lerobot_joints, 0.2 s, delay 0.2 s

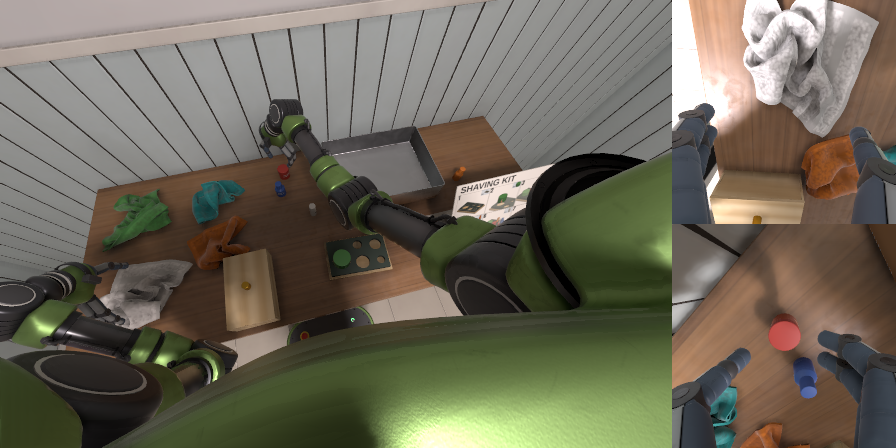R joints -15 42 56 24 -65 141, 734 -5 102, 1 0 -100, -64 -77 -1, 65, tips 0 -42 145, 12 41 147, -12 41 147. L joints 52 4 126 33 -103 139, 369 489 164, 0 0 -100, 100 -8 0, 126, tips 0 75 145, 12 -74 147, -12 -74 147. Torso joints 676. Base. Camera 93 -17 810, 41 -13 -90, -31 -95 0
{"right_j1.pos": -14.8, "right_j2.pos": 42.3, "right_j3.pos": 55.6, "right_j4.pos": 24.2, "right_j5.pos": -65.0, "right_j6.pos": 141.0, "right_grip.pos": 52, "right_thumb_x.pos": 0.0, "right_thumb_y.pos": -41.9, "right_thumb_z.pos": 145.3, "right_index_x.pos": 11.5, "right_index_y.pos": 40.7, "right_index_z.pos": 146.6, "right_middle_x.pos": -11.5, "right_middle_y.pos": 40.5, "right_middle_z.pos": 146.8, "left_j1.pos": 51.7, "left_j2.pos": 3.7, "left_j3.pos": 126.5, "left_j4.pos": 33.3, "left_j5.pos": -102.9, "left_j6.pos": 139.2, "left_grip.pos": 100, "left_thumb_x.pos": 0.0, "left_thumb_y.pos": 75.2, "left_thumb_z.pos": 145.4, "left_index_x.pos": 11.5, "left_index_y.pos": -74.1, "left_index_z.pos": 146.5, "left_middle_x.pos": -11.5, "left_middle_y.pos": -74.1, "left_middle_z.pos": 146.5, "t1.pos": 676.2, "forward.pos": 0.0, "left.pos": 0.0, "turn_left.pos": 0.0}

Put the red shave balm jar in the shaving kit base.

{"right_j1.pos": -15.0, "right_j2.pos": 42.4, "right_j3.pos": 49.2, "right_j4.pos": 25.5, "right_j5.pos": -59.2, "right_j6.pos": 138.2, "right_grip.pos": 47, "right_thumb_x.pos": 0.0, "right_thumb_y.pos": -37.9, "right_thumb_z.pos": 145.3, "right_index_x.pos": 11.5, "right_index_y.pos": 37.7, "right_index_z.pos": 146.6, "right_middle_x.pos": -11.5, "right_middle_y.pos": 37.5, "right_middle_z.pos": 146.8, "left_j1.pos": 51.7, "left_j2.pos": 3.7, "left_j3.pos": 126.5, "left_j4.pos": 33.2, "left_j5.pos": -102.9, "left_j6.pos": 139.2, "left_grip.pos": 100, "left_thumb_x.pos": 0.0, "left_thumb_y.pos": 75.2, "left_thumb_z.pos": 145.4, "left_index_x.pos": 11.5, "left_index_y.pos": -74.1, "left_index_z.pos": 146.5, "left_middle_x.pos": -11.5, "left_middle_y.pos": -74.1, "left_middle_z.pos": 146.5, "t1.pos": 676.2, "forward.pos": 0.0, "left.pos": 0.0, "turn_left.pos": 0.0}
